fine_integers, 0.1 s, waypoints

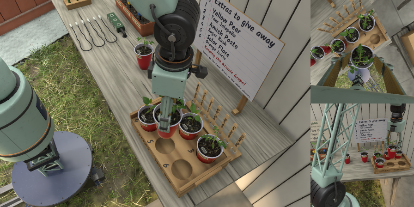R 530 -458 1055, 0 1 -100, -67 -74 -1, 88. Base. Camera 290 -800 1672, 29 52 -80, 87 -48 1
53002,-45777,105452,-29201,11241,104,8824,0,0,0

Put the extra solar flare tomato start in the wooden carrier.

52959,-45806,102168,-29724,10271,-19,8262,-64,-1,-1
